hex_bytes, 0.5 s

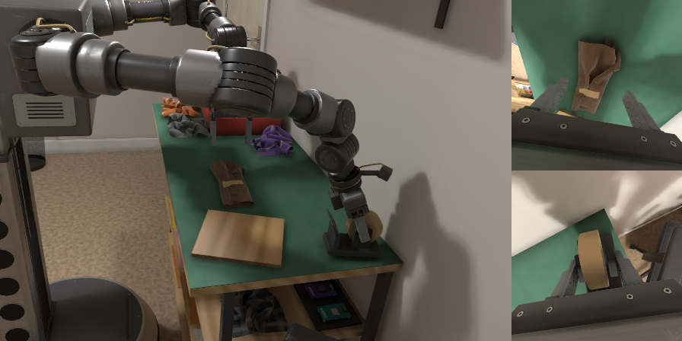R 288 540 839, 42 91 2, 4 0 -100, 56. L -32 498 1194, 5 98 -20, 97 0 24, 90. Base. Camera 608, 4 44 90, 100 -8 0

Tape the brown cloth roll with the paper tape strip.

9137A08929238085789508008008008008008002D7800800800
